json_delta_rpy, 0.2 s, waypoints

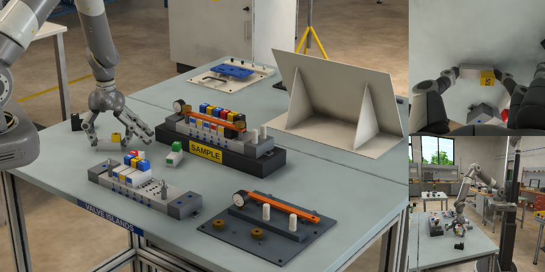R 464 327 35, 0 0 -100, 86 -51 0, 71, tips 0 -50 176, 30 124 157, 0 45 178, -30 124 157. Base. Camera -142 -1549 938, 41 81 -42, 89 -46 -2

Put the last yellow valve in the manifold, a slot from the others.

{"arm": {"position": {"x": -0.2, "y": -0.6, "z": -0.5}, "grip": 0.35, "thumb": {"thumb_x": 0.0, "thumb_y": 14.1, "thumb_z": -2.0}, "index": {"index_x": 0.0, "index_y": -7.4, "index_z": 6.3}, "middle": {"middle_x": 0.0, "middle_y": -25.8, "middle_z": -5.5}, "ring": {"ring_x": 0.0, "ring_y": -7.4, "ring_z": 6.3}}}
